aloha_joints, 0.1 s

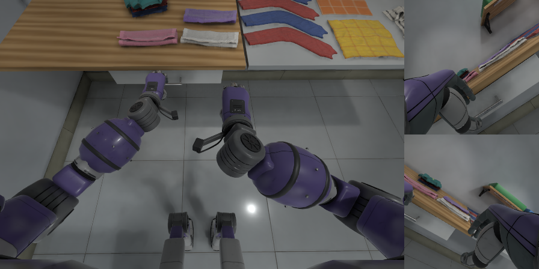R joints 42 31 -62 133 -36 -87 68, 435 -73 853, 50 -5 -86, 86 -8 50, 40, tips 15 20 125, 21 74 126, 4 74 125, -13 75 122. L joints 41 29 -39 97 -30 -40 67, 582 146 753, 54 0 -84, -84 1 -54, 36, tips 15 -21 124, 21 -72 125, 4 -72 125, -13 -73 121. Torso joints 406. Base. Head 0 66. Camera 155 0 1262, 41 0 -91, 0 -100 0
[0.707, 0.499, -0.685, 1.685, -0.525, -0.705, 1.172, 0.37, 0.015, -0.021, 0.124, 0.021, -0.072, 0.125, 0.004, -0.072, 0.125, -0.013, -0.073, 0.121, 0.734, 0.549, -1.073, 2.325, -0.631, -1.523, 1.188, 0.41, 0.015, 0.020, 0.125, 0.021, 0.074, 0.126, 0.004, 0.074, 0.125, -0.013, 0.075, 0.122, 0.406, 0.000, 0.000, 0.000, 0.001, 1.150]

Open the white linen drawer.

[0.731, 0.459, -0.666, 1.579, -0.568, -0.643, 1.202, 0.31, 0.015, -0.024, 0.124, 0.021, -0.070, 0.125, 0.004, -0.071, 0.125, -0.013, -0.072, 0.122, 0.733, 0.550, -1.073, 2.325, -0.631, -1.523, 1.188, 0.41, 0.015, 0.019, 0.125, 0.021, 0.074, 0.126, 0.004, 0.074, 0.125, -0.013, 0.075, 0.122, 0.406, 0.000, 0.000, 0.000, 0.001, 1.149]
